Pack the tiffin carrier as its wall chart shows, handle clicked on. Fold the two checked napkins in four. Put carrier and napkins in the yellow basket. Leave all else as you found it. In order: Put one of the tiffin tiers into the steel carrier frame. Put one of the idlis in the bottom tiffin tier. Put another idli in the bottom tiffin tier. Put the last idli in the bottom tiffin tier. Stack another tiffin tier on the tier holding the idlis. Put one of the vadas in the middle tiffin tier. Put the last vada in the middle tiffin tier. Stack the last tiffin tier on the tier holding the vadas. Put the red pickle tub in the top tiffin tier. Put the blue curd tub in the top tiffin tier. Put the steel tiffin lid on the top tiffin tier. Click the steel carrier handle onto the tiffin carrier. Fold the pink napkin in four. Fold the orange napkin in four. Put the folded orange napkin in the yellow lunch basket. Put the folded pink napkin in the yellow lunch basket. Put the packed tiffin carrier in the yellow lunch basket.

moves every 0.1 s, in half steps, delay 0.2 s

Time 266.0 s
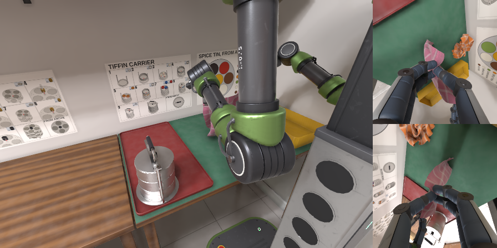C530 R567571459457589516574545450000t500496641i512504644m488503644e638557368 L523576440518588544512454588000t500504646i512496646m488496648e534557320

R492474516 L489456514
L497476505
R500492500 L500488500
L501496498500498500500
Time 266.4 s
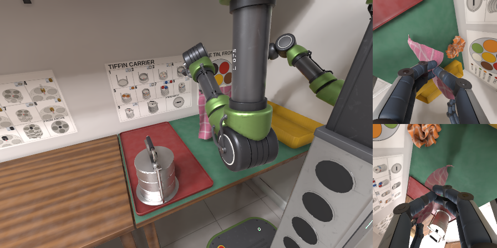C530 R564564465456589516573545449000t500496641i512504644m488503644e634559375 L520565445517588544512454588000t500504646i512496646m488496648e531559330

L501498498
hold
hold
hold
